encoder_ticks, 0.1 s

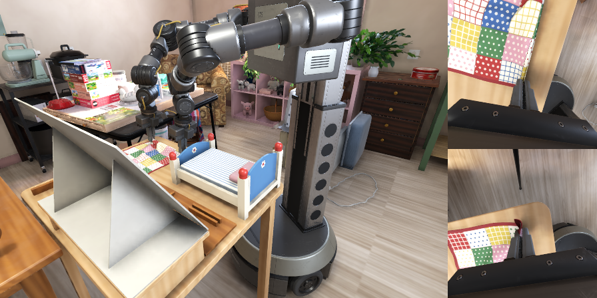R joints 85 20 -124 77 -58 -3 28, 577 -251 24, 7 -11 -99, -86 -52 0, 3. L joints 83 -9 -122 81 -50 -8 122, 470 -72 25, 9 -16 -98, -86 -52 0, 3. Torso joints 723. Base. Camera 610 848 491, -29 -84 -46, -94 34 -3
3020,2273,634,2924,1394,2009,2371,3,2993,1940,662,2971,1482,1959,3440,3,723,0,0,2048

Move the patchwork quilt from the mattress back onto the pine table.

3020,2272,633,2924,1392,2004,2373,29,2993,1942,662,2975,1478,1960,3442,30,723,0,0,2048
